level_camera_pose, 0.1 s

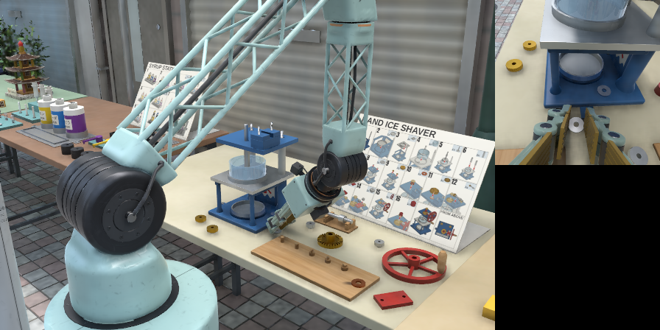R 68 658 1314, -40 70 59, 83 0 56, 23. Base. Camera 686, -1 35 94, 100 3 0
R517665578460570559583500556023 B500500500

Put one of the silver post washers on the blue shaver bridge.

R518662577461571559583499556018
